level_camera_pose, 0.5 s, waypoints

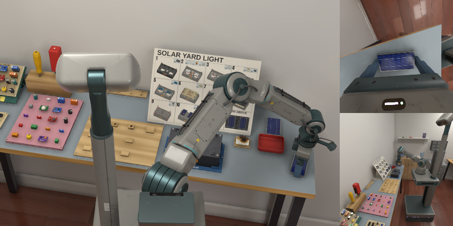R 532 1447 1268, 0 100 0, -38 0 -93, 99. Base. Camera 1453, 2 69 73, 100 -3 0
R633862567500600500462500407099 B500500500

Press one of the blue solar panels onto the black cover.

R633853567499600500462500408088
